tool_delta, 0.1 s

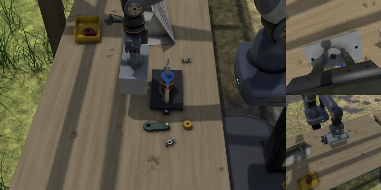R -37 778 856, -1 100 0, 7 0 100, 52. Base. Camera 958, -1 75 66, 100 1 0

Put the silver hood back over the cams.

R463507470500500500490 B500500500
